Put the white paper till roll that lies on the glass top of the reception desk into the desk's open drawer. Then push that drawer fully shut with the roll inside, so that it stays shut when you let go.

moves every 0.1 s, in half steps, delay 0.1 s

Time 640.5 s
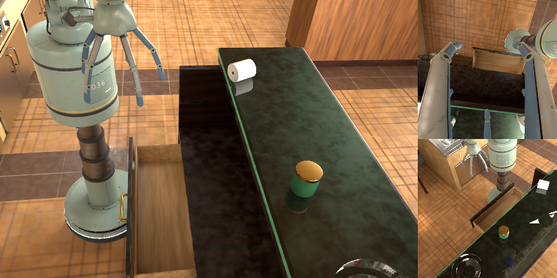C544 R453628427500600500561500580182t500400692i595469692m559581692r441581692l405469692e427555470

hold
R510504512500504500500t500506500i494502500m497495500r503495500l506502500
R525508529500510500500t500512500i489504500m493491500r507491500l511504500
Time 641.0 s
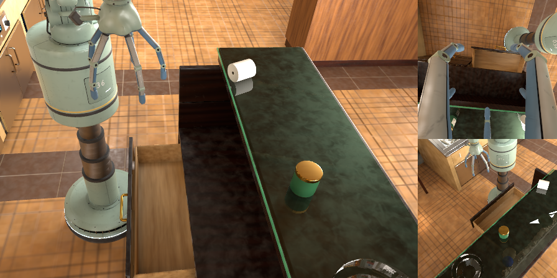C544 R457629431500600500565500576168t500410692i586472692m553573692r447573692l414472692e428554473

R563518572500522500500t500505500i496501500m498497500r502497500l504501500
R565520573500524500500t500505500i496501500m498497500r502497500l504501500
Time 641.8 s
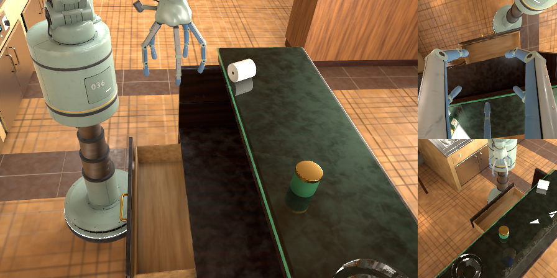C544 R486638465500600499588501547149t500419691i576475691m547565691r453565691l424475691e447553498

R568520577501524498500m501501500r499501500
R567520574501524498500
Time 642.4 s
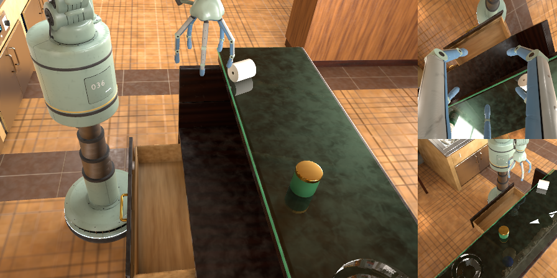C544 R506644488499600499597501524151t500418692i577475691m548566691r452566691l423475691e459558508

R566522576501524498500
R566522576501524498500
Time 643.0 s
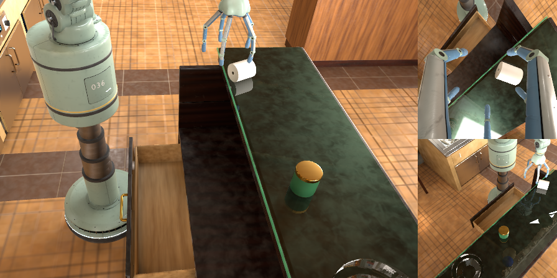C544 R528650512499600500600501496151t500418692i577475691m548566691r452566691l423475691e476571517

R547516552501518498500e545538540
R535512537501512498500e533534531
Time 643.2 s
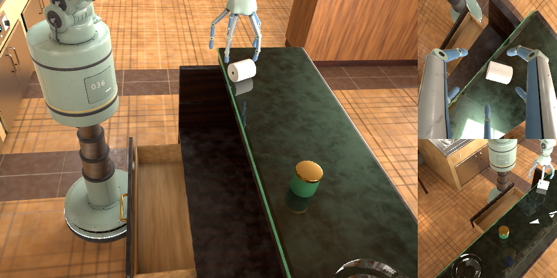C544 R535653520499600500599501487151t500418692i577475691m548566691r452566691l423475691e485578524

R522506523499506497500e519522519
Re508508506
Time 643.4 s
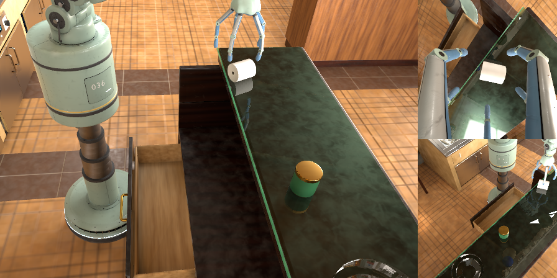C544 R537653523500600500599500485151t500418692i577475691m548566691r452566691l423475691e486580525

hold
hold
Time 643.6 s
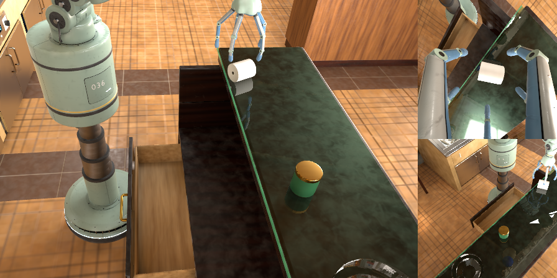C544 R537654523500600500599500484151t500418692i577475691m548566691r452566691l423475691e487582526

R500502500500500500500t500501500i498501500m499499500r501499500l502501500
R501520498t500506500i494502500m497496500r503496500l506502500e496490507
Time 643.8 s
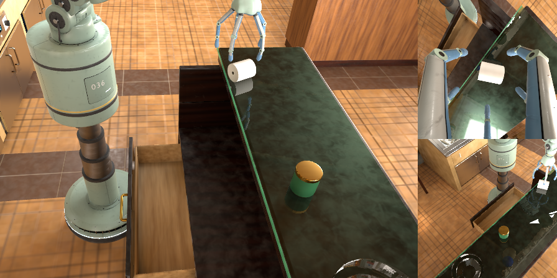C544 R537654523500600500599500484151t500418692i577475691m548566691r452566691l423475691e487581526

R498540499e493484512
R497558501500502500500i494502500m497496500r503496500l506502500e494494511
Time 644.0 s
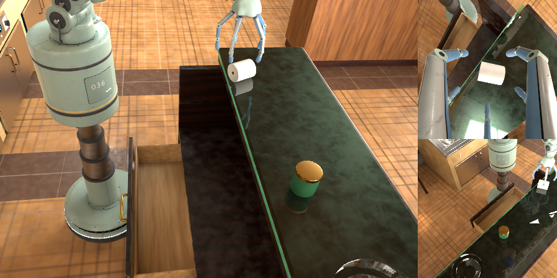C544 R537658523500600500599500484142t500423692i572477691m546563691r454563691l428477691e487580527

R498570499i494502500m497496500r503496500l506502500
R500566500t500501500i494502500m497496500r503496500l506502500
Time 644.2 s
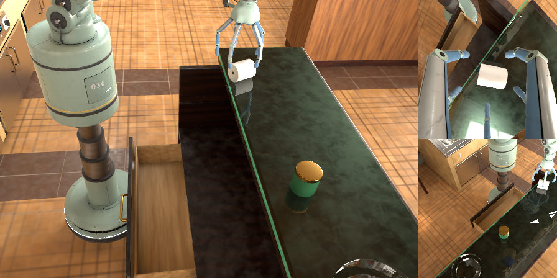C544 R537664523499600500599501483139t500424692i570477691m545561691r455561691l430477691e487580528

R500554500t500502500i494502500m497495500r503495500l506502500
R500542500t500504500i494502500m497495500r503495500l506502500
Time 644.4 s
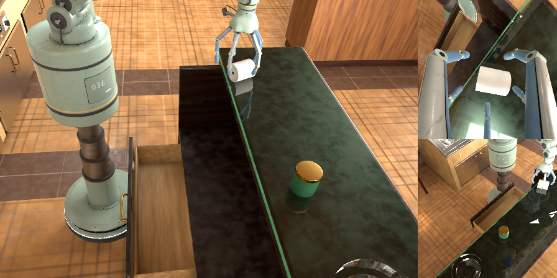C544 R537672523499600500599501483133t500425692i565479691m542558691r458558691l435479691e487583528

R500530500t500504500i494502500m497495500r503495500l506502500
R500516500t500504500i494502500m497495500r503495500l506502500
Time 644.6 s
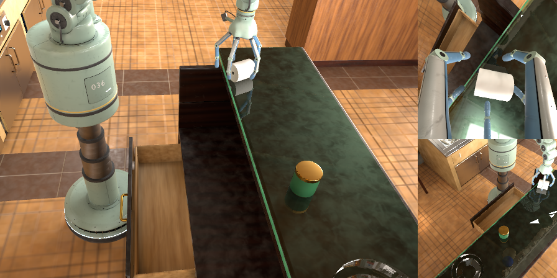C544 R537675523499600500599501483127t500428692i562480691m540555691r460555691l438480691e488584528

Rt500504500i494502500m497495500r503495500l506502500
R500500500t500505500i495502500m497496500r503495500l505502500
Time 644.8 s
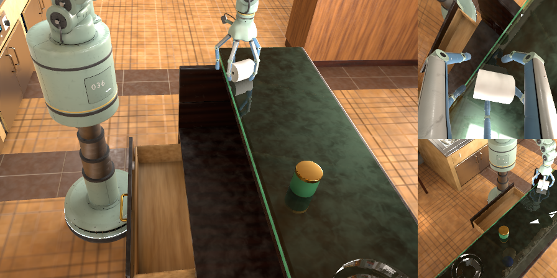C544 R537676523500600500599500483119t500431692i557481691m538552691r462552691l443481691e488585528

Rt500505500i495502500m497496500r503496500l505502500
Rt500505500i495502500m497496500r503496500l505502500
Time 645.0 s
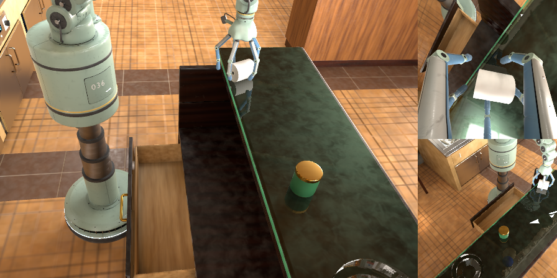C544 R537676523500600500599500483114t500433692i555482691m536550691r464550691l445482691e488584528

Rt500505500i495502500m497496500r503496500l505502500
Rt500505500i495502500m500500501r503496500l505502500
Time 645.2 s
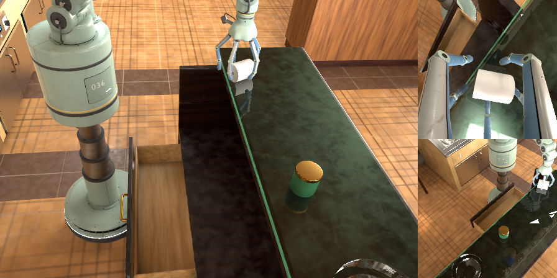C544 R537676523500600500599500483108t500437692i552483691m535548691r466547691l448483691e488585528

Rt500505500i495502500m501501500r503496500l505502500
Rt500505500i495502500r503496500l505502500
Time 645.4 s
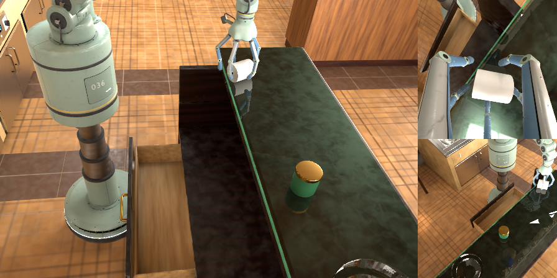C544 R537676523500600500599500483104t500440692i549484691m535548692r467545691l451484691e488585528

Rt500505500i495501501r503496501l505501501
Rt500505500i496501500r503496500l504501500
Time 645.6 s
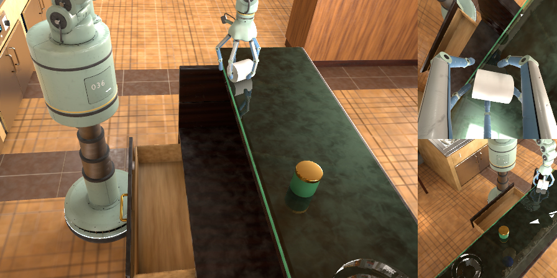C544 R537676523500600500599500483099t500444692i545485691m535549691r470542691l455485691e488584528

Rt500505500i496501500r503496500l504501500
Rt500505500i495502500r503496500l505502500
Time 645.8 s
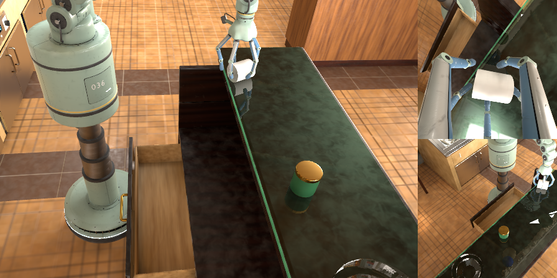C544 R537676523500600500599500483096t500447692i543486691m535549691r471540692l457486691e488585528

Rt500505500r503496500
Rt500505500i496501500r503496500l504501500
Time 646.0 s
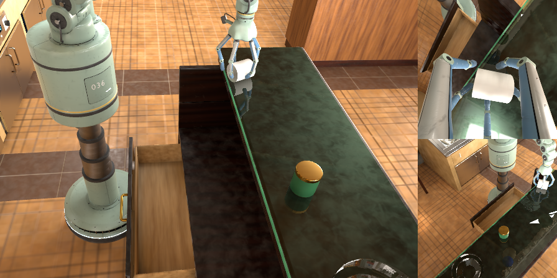C544 R537676523500600500599500483091t500451692i539487691m535549691r473537692l461487691e488585528

Rt500505500i495502500r503496500l505502500
Rt500505500r503496500
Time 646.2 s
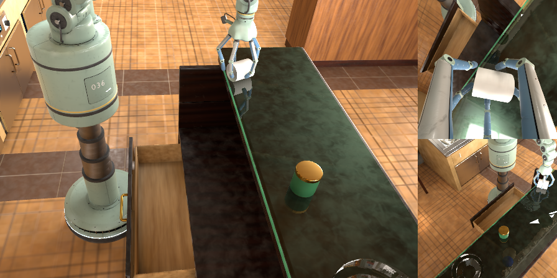C544 R537676523500600500599500483088t500454692i537488691m535549691r474536692l463488691e488585528

Rt500505500i495502500r503496500l505502500
Rt500505500i499500500r500500499l499500500
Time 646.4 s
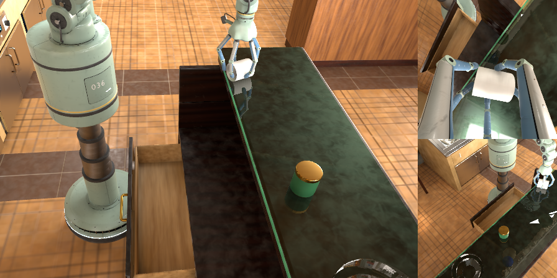C544 R537676523500600500599500483085t500457692i535488692m535549691r475535692l464488692e488584528

Rt500505500
Rt500508498i488504497m492490499r508489497l512504497
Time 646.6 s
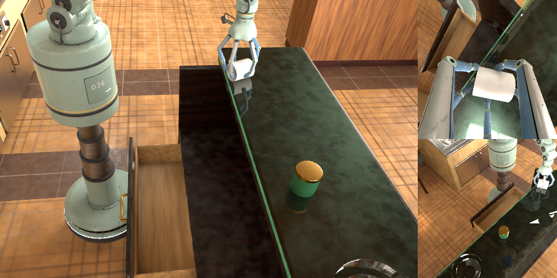C544 R537676523500600500599500483084t500459692i535489692m535549691r474535691l464488692e488585528

Rt500524493i465511488m477468494r524468489l536512488
Rt500539485i446518474m464450483r536451475l553517475
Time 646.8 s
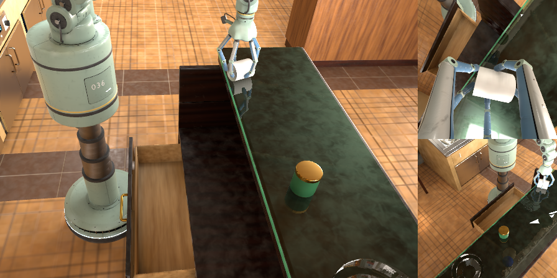C544 R537676523500600500599500483079t500462691i534489691m534547691r475534691l467489691e488585528

Rt500542483i440520467m462448480r539447469l557519470
Rt500538485i439520467r539447469l554518471
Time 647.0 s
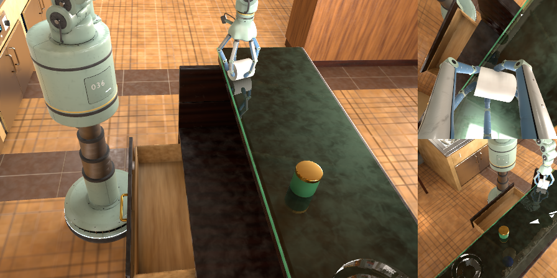C544 R537676523500600500599500483072t500467689i533489691m532544690r477532691l471491690e487584528

Rt500535486i439520466
R500498500i439521466
R500482500i439521466m462449479r540447468l552518472
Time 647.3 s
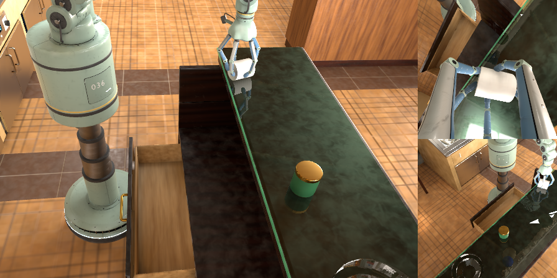C544 R537676523500600500599500483071t500468689i533489691m532544690r477532691l472491690e487584528

R500462500i439521466r540448468l552518472
R500446500i439522466r540448468l552518472
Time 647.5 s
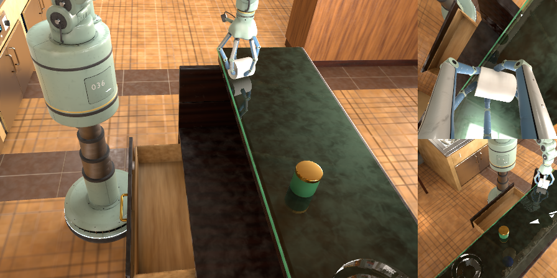C544 R537673523500600500599500483071t500468689i533489691m532544690r477532691l472491690e487584528

R500442500i439522466r540448468l552518472
R500452500i439522465r541448468l551519472
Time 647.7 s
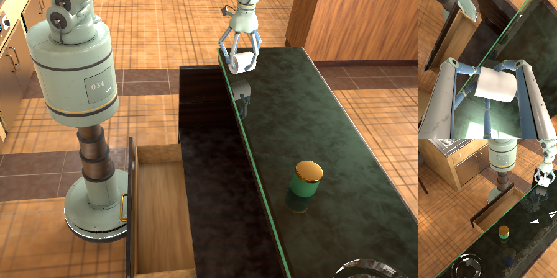C544 R537667523500600500599500483071t500468689i533489691m532544690r477532691l472491690e487581528

R502466501i439523465r541448468l551519472
R500484500i439523465r541448468l551519472
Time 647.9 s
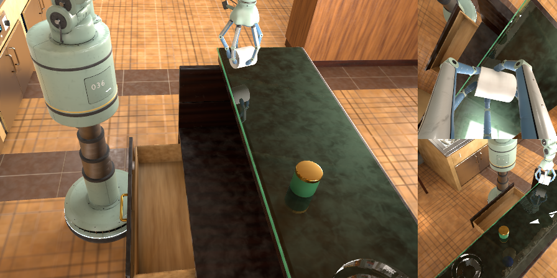C544 R537662523500600500599500483071t500468689i533489691m532544690r477532691l472491690e486580528

Ri439523465m462449479r541449468l551519472
Ri439523465m462449479r542449468l551520472
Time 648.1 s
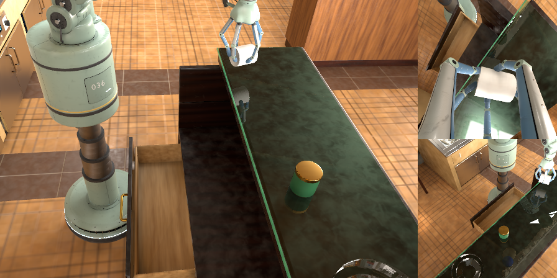C544 R537661523500600500599500483071t500468689i533489691m532544690r477532691l472491690e486580528

Ri440524465m462449479r542449468l551520472
R496498498i440524465m462449479r542449468l551520472
R479498484500504500500i440524465m462449479r542449468l551520472
